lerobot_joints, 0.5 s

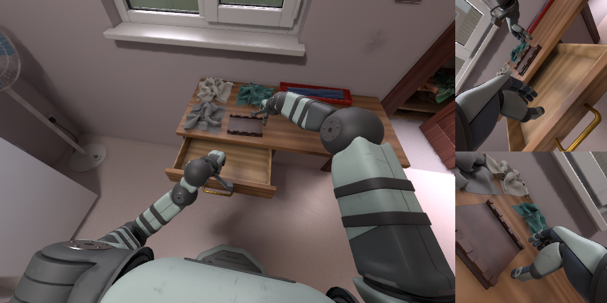R joints 107 -8 20 52 14 -12 -13, 708 -44 867, 7 2 -100, 98 20 8, 62, tips 13 2 105, 18 76 105, 3 77 105, -11 77 102. L joints 12 22 143 134 -16 94 -158, 432 96 848, 11 -3 -99, -99 12 -11, 22, tips 12 -22 105, 18 -57 105, 4 -57 106, -10 -57 102. Torso joints 688. Base. Head 10 55. Camera 125 13 1410, 56 10 -82, 17 -98 0
{"right_j1.pos": 106.6, "right_j2.pos": -7.7, "right_j3.pos": 20.3, "right_j4.pos": 51.9, "right_j5.pos": 13.9, "right_j6.pos": -12.0, "right_j7.pos": -13.3, "right_grip.pos": 77, "right_thumb_x.pos": 12.6, "right_thumb_y.pos": 1.7, "right_thumb_z.pos": 104.6, "right_index_x.pos": 17.7, "right_index_y.pos": 76.1, "right_index_z.pos": 105.4, "right_middle_x.pos": 2.9, "right_middle_y.pos": 76.7, "right_middle_z.pos": 105.1, "right_ring_x.pos": -10.6, "right_ring_y.pos": 76.9, "right_ring_z.pos": 102.1, "left_j1.pos": 12.5, "left_j2.pos": 21.8, "left_j3.pos": 142.8, "left_j4.pos": 134.0, "left_j5.pos": -15.5, "left_j6.pos": 93.6, "left_j7.pos": -158.2, "left_grip.pos": 27, "left_thumb_x.pos": 12.2, "left_thumb_y.pos": -22.4, "left_thumb_z.pos": 104.7, "left_index_x.pos": 17.5, "left_index_y.pos": -56.7, "left_index_z.pos": 105.5, "left_middle_x.pos": 3.5, "left_middle_y.pos": -57.3, "left_middle_z.pos": 105.6, "left_ring_x.pos": -10.5, "left_ring_y.pos": -57.2, "left_ring_z.pos": 102.1, "t1.pos": 688.2, "forward.pos": 0.0, "left.pos": 0.0, "turn_left.pos": 0.0, "pan.pos": 10.0, "tilt.pos": 55.1}

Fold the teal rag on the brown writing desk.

{"right_j1.pos": 106.8, "right_j2.pos": -7.6, "right_j3.pos": 20.3, "right_j4.pos": 52.1, "right_j5.pos": 14.0, "right_j6.pos": -11.9, "right_j7.pos": -13.3, "right_grip.pos": 77, "right_thumb_x.pos": 12.7, "right_thumb_y.pos": 1.7, "right_thumb_z.pos": 104.6, "right_index_x.pos": 17.7, "right_index_y.pos": 76.4, "right_index_z.pos": 105.4, "right_middle_x.pos": 2.9, "right_middle_y.pos": 76.9, "right_middle_z.pos": 105.1, "right_ring_x.pos": -10.6, "right_ring_y.pos": 77.1, "right_ring_z.pos": 102.0, "left_j1.pos": 17.1, "left_j2.pos": 14.9, "left_j3.pos": 146.0, "left_j4.pos": 128.7, "left_j5.pos": -21.0, "left_j6.pos": 97.3, "left_j7.pos": -171.3, "left_grip.pos": 27, "left_thumb_x.pos": 12.3, "left_thumb_y.pos": -22.4, "left_thumb_z.pos": 104.7, "left_index_x.pos": 17.5, "left_index_y.pos": -56.7, "left_index_z.pos": 105.5, "left_middle_x.pos": 3.4, "left_middle_y.pos": -56.8, "left_middle_z.pos": 105.0, "left_ring_x.pos": -10.4, "left_ring_y.pos": -57.1, "left_ring_z.pos": 102.1, "t1.pos": 687.9, "forward.pos": -0.2, "left.pos": 0.0, "turn_left.pos": 0.0, "pan.pos": 10.1, "tilt.pos": 55.0}
